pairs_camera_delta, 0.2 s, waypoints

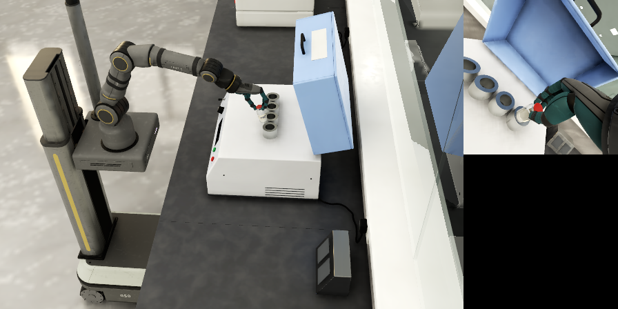R 94 -166 1925, 32 72 61, 94 -16 -30, 14, tips 13 26 104, 18 52 105, 3 52 105. Camera 1489, -5 -74 -67

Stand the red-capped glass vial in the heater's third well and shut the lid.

position x=+25 y=-21 z=+30 rotation rx=+0.0 ry=-0.3 rz=-0.6 grip=-13 thumb thumb_x=+1 thumb_y=+13 thumb_z=-4 index index_x=-1 index_y=-9 index_z=-3 middle middle_x=+0 middle_y=-5 middle_z=-2
